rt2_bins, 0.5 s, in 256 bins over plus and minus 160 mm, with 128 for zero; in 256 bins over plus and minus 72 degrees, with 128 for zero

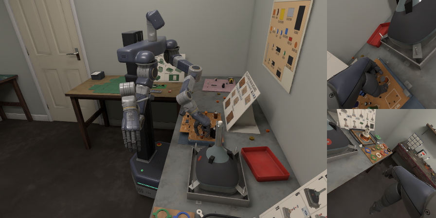R 201 -602 918, 0 0 -100, 50 -86 0, 96, tips 15 -12 123, 21 106 124, 4 106 125, -13 107 122, -28 104 102. L 435 -293 794, -1 1 -100, -100 6 1, 18, tips 15 -24 124, 15 -70 125, 7 -44 73, -10 -42 64, -22 -39 57. Base. Camera 607 -1210 1443, -36 81 -46, 93 37 -6

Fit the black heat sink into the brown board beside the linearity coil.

0 128 128 128 128 128 128 0 128 128 128 128 128 128 128 128 128 128 128 128 128 128 128 128 173 167 128 128 129 207 128 128 128 128 128 128 128 128 128 128 129 129 129 128 129 128 128 128
